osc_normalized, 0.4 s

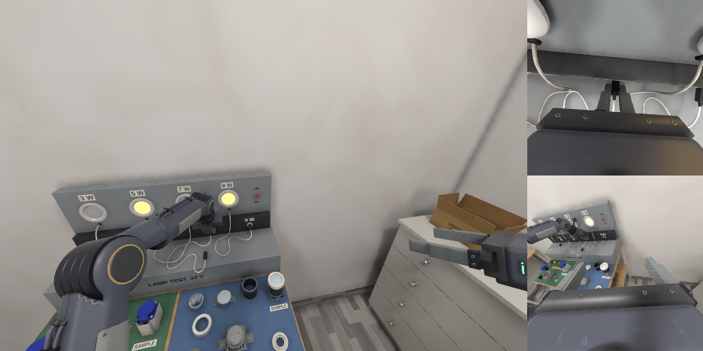R 266 -384 330, 82 37 -43, 32 -93 -20, 110. L 689 103 48, 42 0 -91, 2 -100 0, 14. Base. Camera 64 -17 594, 89 -16 -43, -17 -98 0

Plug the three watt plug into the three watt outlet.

[-0.001, 0.000, 0.000, 0.000, 0.000, 0.000, -1.00, -0.002, 0.000, 0.002, 0.000, 0.000, 0.000, 0.46, -0.002, 0.000, 0.000]
